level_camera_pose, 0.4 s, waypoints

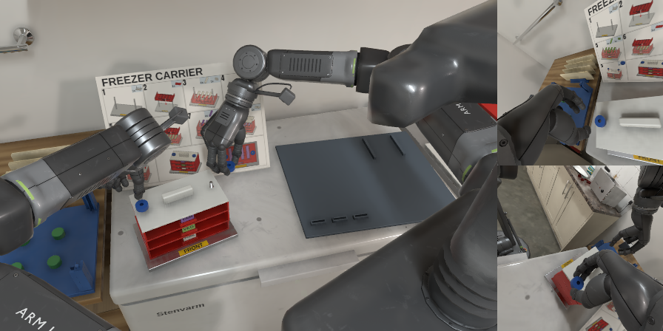R -44 599 627, 1 100 -1, -63 0 -78, 20, tips 16 29 125, 24 63 126, 6 64 125, -11 42 56, -22 42 51. L -241 583 539, 0 100 0, 81 0 -58, 32, tips 15 -23 125, 23 -70 126, 6 -70 126, -10 -40 66, -22 -39 60. Base. Camera 782, 0 69 72, 100 0 0
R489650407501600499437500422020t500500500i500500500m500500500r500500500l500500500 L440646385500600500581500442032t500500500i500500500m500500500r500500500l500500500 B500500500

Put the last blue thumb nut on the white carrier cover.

R478654405500600500437500422005t501515495i498491497m500494498r500501500l501499501 L442654387500600500588500452032i500500499m500501499r500501500
